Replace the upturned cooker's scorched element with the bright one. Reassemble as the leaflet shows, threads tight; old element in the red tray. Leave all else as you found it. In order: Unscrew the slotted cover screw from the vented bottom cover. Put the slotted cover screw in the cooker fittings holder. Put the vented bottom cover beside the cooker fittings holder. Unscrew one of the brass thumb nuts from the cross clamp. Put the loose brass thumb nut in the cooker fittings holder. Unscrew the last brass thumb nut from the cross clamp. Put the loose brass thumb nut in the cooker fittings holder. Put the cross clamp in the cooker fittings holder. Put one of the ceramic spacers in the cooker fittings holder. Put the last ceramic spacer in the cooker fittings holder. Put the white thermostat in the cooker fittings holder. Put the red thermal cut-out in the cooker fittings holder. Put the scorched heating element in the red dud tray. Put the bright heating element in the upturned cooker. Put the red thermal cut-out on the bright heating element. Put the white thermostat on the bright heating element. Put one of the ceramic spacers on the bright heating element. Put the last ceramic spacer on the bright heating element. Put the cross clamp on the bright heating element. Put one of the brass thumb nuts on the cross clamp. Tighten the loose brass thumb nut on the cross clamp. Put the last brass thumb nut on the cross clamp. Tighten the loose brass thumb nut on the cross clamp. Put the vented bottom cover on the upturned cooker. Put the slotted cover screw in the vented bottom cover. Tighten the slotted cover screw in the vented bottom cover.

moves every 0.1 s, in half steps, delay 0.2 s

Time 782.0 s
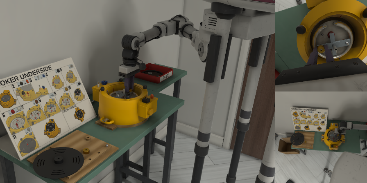C524 R494646575500600500428500431023e556577639

R500500500502624499500
R500500500500624500500
R500500500500624500500
R500500500500622500500e496500497
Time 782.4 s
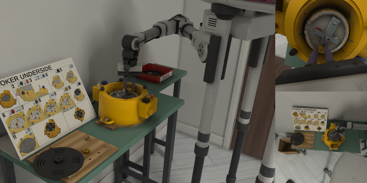C524 R494646575499600500401499513023e556576639

R500500500499622498500
R500500500500624500500
R500500500500624500500
R500500500500624500500e500498500
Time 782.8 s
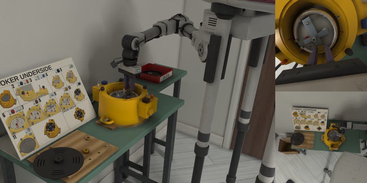C524 R494646575500600500448500585023e556576639

R500500500500624500500
R500500500499624498500
R500500500499624498500e500500500
R500500500500624500500
